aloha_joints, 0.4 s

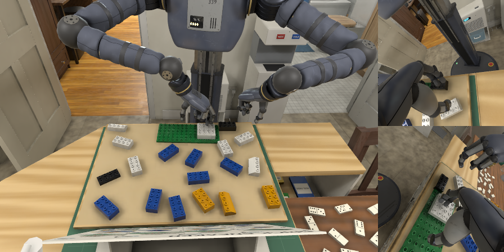R joints 80 27 -104 114 81 -47 -14, 355 19 68, 2 -11 -99, -18 98 -12, 73, tips 15 3 124, 24 92 126, 6 91 126, -10 40 66, -22 39 60. L joints 50 60 -64 117 107 -88 -86, 330 210 100, 0 0 -100, 74 67 0, 39, tips 15 -20 124, 24 -74 125, 6 -74 126, -10 -40 66, -21 -39 60. Torso joints 786. Base. Camera 1032 123 618, -75 -14 -65, -20 98 2
[0.880, 1.053, -1.109, 2.043, 1.859, -1.532, -1.507, 0.40, 0.015, -0.020, 0.124, 0.024, -0.074, 0.125, 0.006, -0.074, 0.126, -0.010, -0.040, 0.066, -0.021, -0.039, 0.060, 1.397, 0.475, -1.819, 1.995, 1.416, -0.825, -0.246, 0.76, 0.015, 0.003, 0.124, 0.024, 0.092, 0.126, 0.006, 0.091, 0.126, -0.010, 0.040, 0.066, -0.022, 0.039, 0.060, 0.786, 0.000, 0.000, 0.000]

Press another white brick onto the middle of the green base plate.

[0.879, 1.052, -1.110, 2.042, 1.858, -1.531, -1.507, 0.40, 0.015, -0.020, 0.124, 0.024, -0.074, 0.125, 0.006, -0.074, 0.125, -0.010, -0.041, 0.066, -0.021, -0.039, 0.060, 1.397, 0.474, -1.819, 1.990, 1.419, -0.825, -0.251, 0.74, 0.015, 0.003, 0.124, 0.024, 0.090, 0.126, 0.006, 0.090, 0.125, -0.010, 0.040, 0.066, -0.021, 0.039, 0.060, 0.786, 0.000, 0.000, -0.001]
